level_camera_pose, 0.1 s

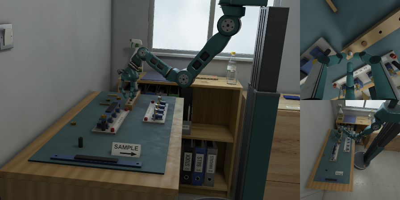R -92 472 1731, 0 100 0, 96 0 28, 22, tips 0 -19 153, 17 10 152, -17 10 153. Base. Camera 1409, 1 27 96, 100 -5 0
R477618683500600500596500528022t500500500i500500500m500500500 B500500500

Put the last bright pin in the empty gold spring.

R477620683499600500596501529022m501500500
